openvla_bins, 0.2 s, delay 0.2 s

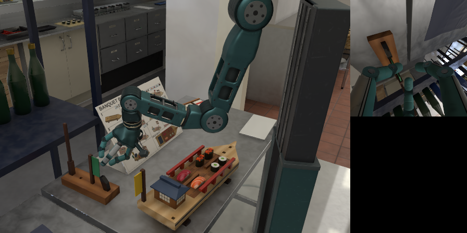R -232 145 1110, -64 73 24, -70 -43 -57, 30, tips 0 -23 152, 20 12 152, -20 12 152. Base. Camera 831, 2 -89 -46

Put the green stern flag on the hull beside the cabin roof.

118 124 134 105 179 146 50 128 128 128 128 128 128 128 128 128 128 128 128
